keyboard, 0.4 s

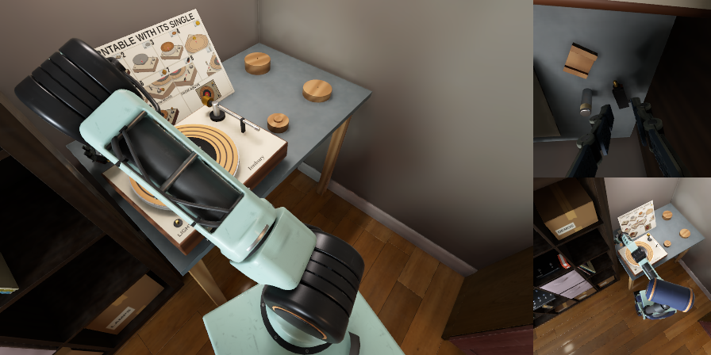R -534 582 540, -47 86 17, -34 0 -94, 30. Base. Head -29 53. Camera 1441, 0 80 60, 100 0 0

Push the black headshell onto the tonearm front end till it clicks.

> f17 w1
